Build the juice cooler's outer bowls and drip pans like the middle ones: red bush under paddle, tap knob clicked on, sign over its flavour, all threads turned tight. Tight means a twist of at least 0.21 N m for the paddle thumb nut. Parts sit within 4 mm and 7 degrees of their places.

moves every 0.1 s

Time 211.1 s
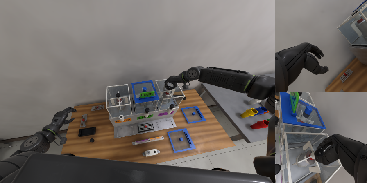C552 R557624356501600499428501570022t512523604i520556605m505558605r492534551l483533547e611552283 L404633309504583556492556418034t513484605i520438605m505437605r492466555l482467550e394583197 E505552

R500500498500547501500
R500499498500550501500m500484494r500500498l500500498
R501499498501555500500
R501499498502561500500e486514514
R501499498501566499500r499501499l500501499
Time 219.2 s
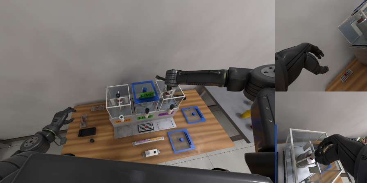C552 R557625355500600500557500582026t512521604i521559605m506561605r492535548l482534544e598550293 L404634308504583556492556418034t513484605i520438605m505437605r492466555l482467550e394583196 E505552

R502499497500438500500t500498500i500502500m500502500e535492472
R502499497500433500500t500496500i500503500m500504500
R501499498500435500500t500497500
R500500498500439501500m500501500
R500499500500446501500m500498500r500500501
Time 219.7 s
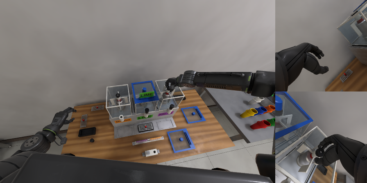C552 R557626354501600499466502594033t512518604i521562605m506565605r492535548l482534544e609546285 L404634309504583556492556418034t513484605i520438605m505437605r492466555l482467550e394583196 E505552

R501497502501454501500t501498500m500497500l500500501e502497497
R501497503502460501500r500500502e507524495
R501498501501462501500t501501501i499497500m500498500r499499507l500499506
R502499499500454500500t500508501i499495500m500495500
R502499498500444501500t500509500i499495500
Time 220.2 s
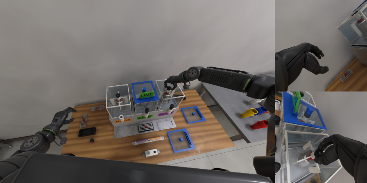C552 R557625355501600499416502555026t513521605i520559605m506560605r491533555l482533549e610553283 L404633309504583556492556418034t513484605i520438605m505437605r492466555l482467550e393583196 E505552

R500499498501436501500t500505500i500495500m500495500
R498499498501435502500t500504499i500497499m500497499
R498499498501468502500t501516495i499491498m499492497r500501498l500500499
R499500498500512501500t502528489i498487496m499488495r500500497l501500498e508497493
R500499498500548499500t503533486i498487496m499488495
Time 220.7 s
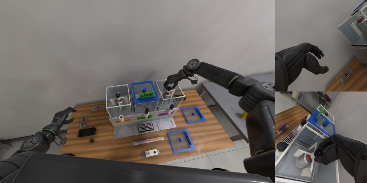C552 R557625355500600499401500512022t513522605i520556605m505557605r491534553l482533548e603562288 L404634308504583556492556418034t513484605i520438605m505437605r492466555l482467550e394583195 E505552

R500499498500563499500t503533486i498486496m500487495r500500498l501501498
R500499498501561500500t503531487r500500498l501500498e520467483 Le499500500
R499499499501553501500i498485495m500485494r500500498l500500498
R499499498501547501500r500500498l500500498e505476496
R499499498500546501500
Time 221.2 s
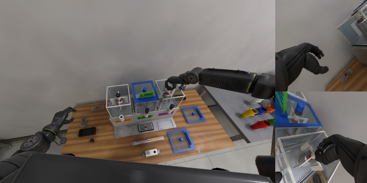C552 R557625355501600500442501582021t512523604i521556605m505558605r491534550l482533545e611550283 L404633309504583556492556418034t513484605i520438605m505437605r492466555l482467550e394583196 E505552

R499499498500550501500i497486495r500501498l500501498
R500499499501555500500
R500498499501561500500
R501498499501565500500m500483493r500501498l500501499e477513522
R501499499500568500500e465505531
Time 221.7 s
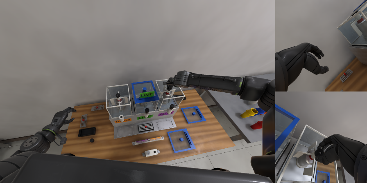C552 R557625355499600500524500597021t512524604i521556605m505559605r492535548l482535543e608554285 L404633308504583556492556418034t513484605i520438605m505437605r492466555l482467550e394583196 E505552

R501499498500564499500t503521493i498490497m500488496r500500499e458490535
R501499497500546499500t500507498i499497499m500497499r500500501e465485528
R501499497500519498500t500499500i500501500m499501500l500499501e480482514
R501499497500483499500t500499500i500501500m499501500r500500501
R502499497500455499500t500498500i500501500m500501500
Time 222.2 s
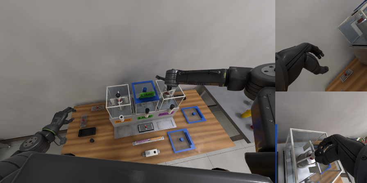C552 R557625355500600501556499583026t512522604i521559605m504561605r492535549l481534544e598549294 L404633308504583556492556418034t513484605i520438605m505437605r492466555l482467550e394583195 E505552

R502499497500438500500t500498500i500501500m500502500
R502499497500433500500t500494500i499504500m500504500r500500501l501500501e531491473
R501500498499436501500t500495500i499504500m501504500
R500499499500441501500t501497500i498503500m501501500r500498503l501498503
R500499500500447501500i499500500m501498500r500498503l500499504e502484496
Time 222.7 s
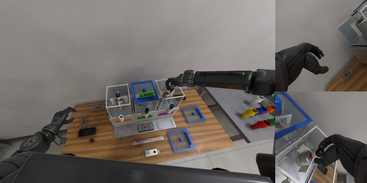C552 R557625355500600498467502595035t512516604i520564605m505565606r492534551l482533546e608545285 L404633309504583556492556418034t513484605i520438605m505437605r492466555l482467550e393583196 E505552

R501497501502455501500i500499500r500498503e502498498
R501497502502460501500r500500502l500500502e507521495
R501498501501462501500t500502500i500498500m500498500r500501503l500500502e509539493 Le500500500
R502499499500454500500t500507500i500495500m500494500
R502499499500445501500t500505500i500495500
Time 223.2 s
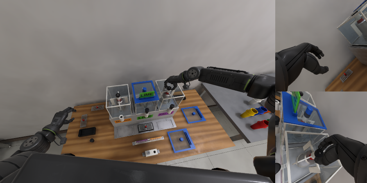C552 R557625355501600499417502556027t513520604i520560605m506560606r492533555l482533550e610553283 L404633309504583556492556418034t513484605i520438605m505437605r492466555l482467550e393583196 E505552

R500499499501437501500t500504500i500495500m500494500
R498500499500434502500t500504500i500499500m500499499
R498499498501463501500t500508498i499496499m500495498
R499499497500508501500t501520494i499491497m499491496r500500498l501500498e506497495
R500499497500545499500t502531487i498486495m499487494
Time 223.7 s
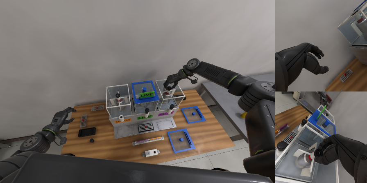C552 R557625355500600499401500511023t513521604i520556605m505557605r492534554l482533549e602562289 L404633308504583556492556418034t513484605i520438605m505437605r492466555l482467550e394583195 E505552

R501499497500562499500i498487496m499488495r500500497e531472475
R500499498501561500500t503523492i499491498m500491497l501500498
R499499498502555501500t504524491i498489497m500488496r500500498
R498499498501548501500t505526490i498486496m500486495r500500498l500500498e504475497
R498499497500546501500t505528488i498485495m500485494r500500498l500500498
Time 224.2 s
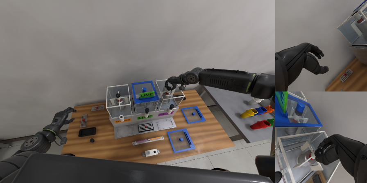C552 R557625355501600499442501581022t511523604i520556605m504558605r492533551l483533546e611550283 L404634309504583556492556418034t513484605i520438605m505437605r492466555l482467550e394583196 E505552

R499499498500549501500r500500498
R500499498501553500500r500500498l500501498
R500499498502559499500r500501498
R500499498501565499500
R499499499501568499500e468507529
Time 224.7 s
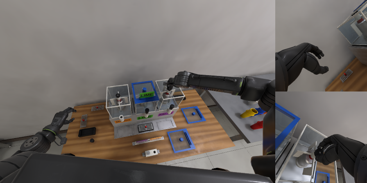C552 R557625355499600500523501597021t512524604i521557605m505558605r492534548l482534544e608554285 L404634308504583556492556418034t513484605i520438605m505437605r492466555l482467550e394583196 E505552

R499499498500566499500e457491536
R500498498500546499500i497485495r499501499l500501499
R500498498500524499500
hold
R501498497500502499500
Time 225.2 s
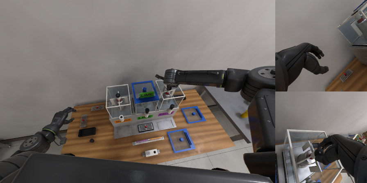C552 R557625355500600501568500574021t512524604i521557605m505558605r491535547l482535543e597552294 L404633308504583556492556418034t513484605i520438605m505437605r492466555l482467550e394583195 E505552

hold
Ri497484495r500501499
Rt503521492i497488496m500489496e498497502
Rt501507498i499496499m500496499r500501500
R500499498500497500500t500499500i501500500m500501500r500499501e498490501
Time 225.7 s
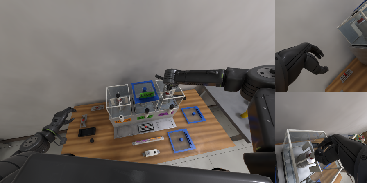C552 R557625355500600501568499573023t513523604i520558605m505559605r491536547l482535543e597551294 L404633308504583556492556418034t513484605i520438605m505437605r492466555l482467550e394583195 E505552

R501499498500478500500t500499500i501501500m500501500e510489493
R501499498500456500500t500498500i500501500m500501500
R501500498499439500500t500498500i500502500m500502500
R501499498500433500500t500496500i500503500m500503500e531490473
R501500498500435501500i500503500e525495477
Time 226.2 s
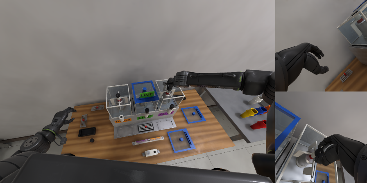C552 R557625355501600500503500600031t513519604i521562605m505563606r491535548l482535543e605547288 L404633309504583556492556418034t513484605i520438605m505437605r492466555l482467550e394583196 E505552

R501499498500439501500i500501500e517494483
R501498499500445501500t500498500i499499500m500499500r500500502l500500502e508496492
R501498501501452501500i499499500l500499503e505505495
R501498502502457501500m501498499l500500502e507524495
R501499501501458501500t500502501i499496500m501496500r500499506l501498505
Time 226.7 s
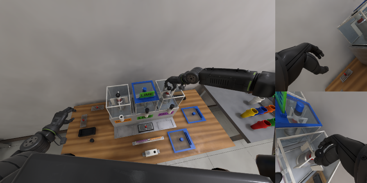C552 R557625355501600500433501574032t513517604i520562605m505562605r492535550l482534546e610547283 L404633309504583556492556418034t513484605i520438605m505437605r492466555l482467550e394582196 E505552

R501499499500450501500t500508501i500495500m501495500
R501499498500441501500t500504500i500495500m500495500
R499499498500434502500t499505500m500499500
R498499498501439502500t500506498i499496499m500496498
R499499498501476501500t501518494i499491497m500491496r500501498l500501499
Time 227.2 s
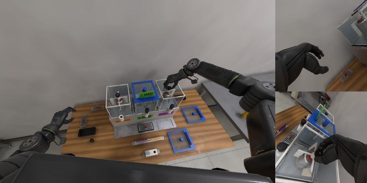C552 R557624355499600500400499499024t514521605i520557605m505558605r492534555l482532550e603562289 L404633308504583556492556418034t513484605i520438605m505437605r492466555l482467550e393582196 E505552

R499499498501520500500t502529488i498486495m499486494r500500497l500500498e513494490
R500499498500553499500t502532486l501500498
R500498498501563499500t502531487i498487496r500500498l501500498
R500498499501560501500m500487495r500500498l501500498e518467486
R499499499501553501500t502528488i498486495m500485494r500500498l500500498e509468494
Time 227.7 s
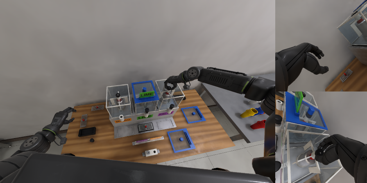C552 R557625356501600500425501566021t514523604i520556605m505558605r492534551l483533546e610556283 L404633309504583556492556418034t513484605i520438605m505437605r492466555l482467550e394583197 E505552

R499499498500548501500r500500498l500500498e505482495 Le499500502
R499499498500549501500
R500498499501553501500i498486496r500501498l500501498
R501498499501559500500
R501498499501564500500
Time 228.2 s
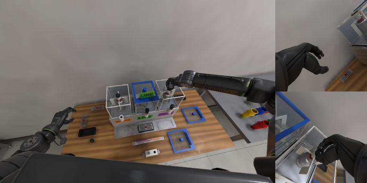C552 R557625355500600499493501600021t512524604i521556605m505559605r492534548l482534544e611554282 L404633308504583556492556418034t513484605i520438605m505437605r492466555l482467550e394583196 E505552

R501498499501568499500e472513526
R501499498501569499500m500484494r500501499l500501499e460498535
R501498498500557499500e462486532
R502498497500535499500
hold
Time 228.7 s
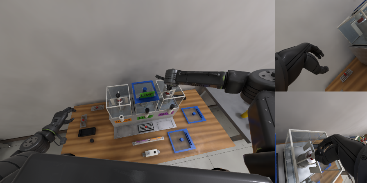C552 R557624355500600501566500575021t513524604i521556605m505559605r492535548l482535543e599553293 L404633308504583556493556418034t513484605i520438605m505437605r492466555l482467550e394582195 E505552

Rt502520493i497489497m500488496r499501499l500501500
Rt502522492i497488496m500487495
Rt502525490i497486495m500485494
R501499498500500500500t502527489i498484494
Ri498484495
Ri498485495
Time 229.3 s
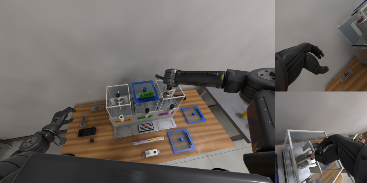C552 R557625355500600501567499574021t513524604i521557605m506559605r491536547l481536543e598553294 L404633308504583556492556418034t513484605i520438605m505437605r492466555l482467550e394582195 E505552

hold
R501499498500500500500
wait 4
R501499498500500500500
hold
hold
hold
R501499497499501500500t501517495i498491498m499491497
R502498497499498500500t500503500i500498500m500498500e499491502
R502499497499479500500t500499500i500501500m500501500e510485493
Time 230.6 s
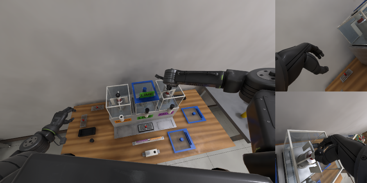C552 R557625355500600501567499574023t513523604i521557605m505559605r491536547l481536543e597553294 L404633308504583556492556418034t513484605i520438605m505437605r492466555l482467550e394582196 E505552

R501499497499456500500t500499500i500501500m500501500
R501499497499439500500t500499499i500502499m500502499
R502499497500433500500t499498500i500502500m500502500
R502499497500435501500t499497500i500503500m501503500
R500500497500439501500i500503500e512484487
